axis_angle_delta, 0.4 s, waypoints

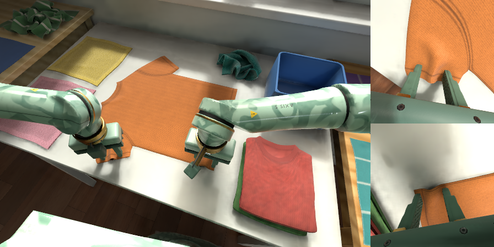R 381 -6 14, 0 0 -100, 12 99 0, 37. L 346 266 14, 0 1 -100, 40 -92 -1, 37. Base. Head 12 57. Camera 186 14 501, 53 11 -84, 20 -98 0

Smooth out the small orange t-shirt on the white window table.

right position: 0.0 0.4 -0.2; gripper: 2.4
left position: 0.0 0.1 -0.2; rotation: 0.56 0.82 -0.07 0.6; gripper: 2.5
